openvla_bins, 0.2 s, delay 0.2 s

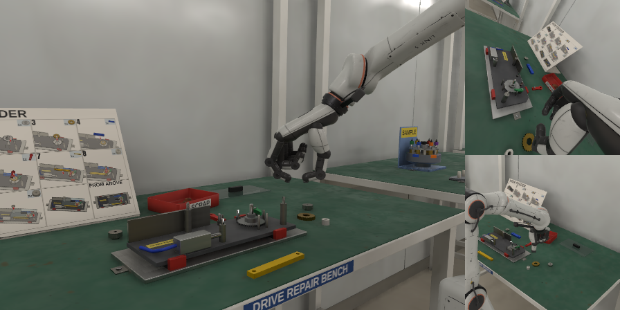R 153 66 891, -2 99 10, -98 -4 19, 10, tips 24 44 154, 25 90 157, 9 62 105, -14 57 94, -30 56 84. Camera 259, 0 -99 -12

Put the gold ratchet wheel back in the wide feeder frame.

136 149 136 128 139 129 20 128 128 128 128 128 128 128 128 128 128 128 128 128 128 128
